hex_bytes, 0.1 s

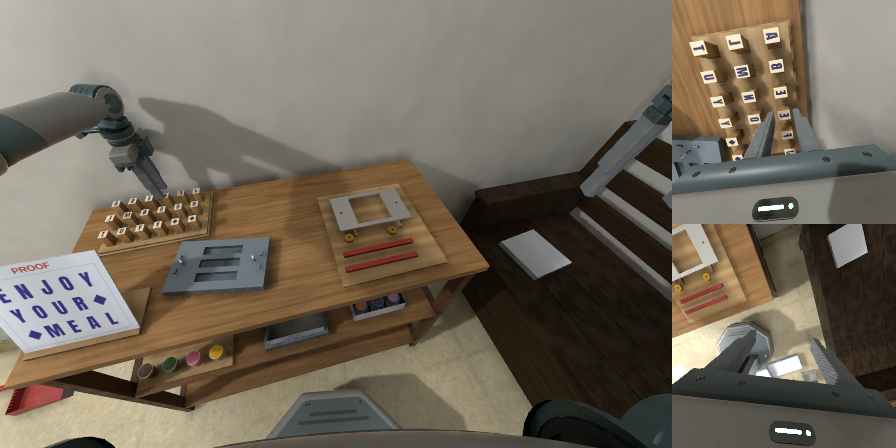R 450 259 285, 0 100 0, 97 0 -23, 102. L -527 509 568, 0 100 0, -25 0 97, 34. Base. Camera 584, 0 76 65, 100 0 0

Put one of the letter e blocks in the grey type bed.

8008008008008008003498007FD864800800800C32800800800
